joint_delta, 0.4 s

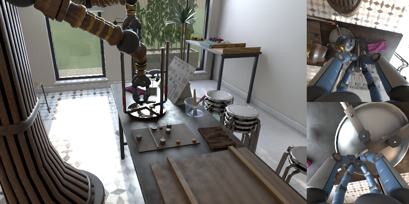R joints -8 63 -100 60 70 -68 -136, 608 216 68, 0 0 -100, -86 -51 0, 29, tips 0 -24 180, 24 -2 180, 2 25 180, -24 1 179. L joints 66 85 -89 122 86 -93 21, 571 314 423, 0 0 -100, -82 57 0, 14, tips 0 16 179, 17 0 178, 0 -17 180, -17 0 179. Torso joints 500. Base. Camera 301 -1199 685, 24 88 -40, 96 -26 1

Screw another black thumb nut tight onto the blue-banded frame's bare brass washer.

R502478538498466478854479t500523486i467504479m498466478r531498480 L500500499501499500501486t498488493i487499493m498517490r518500490 T501 B500500500
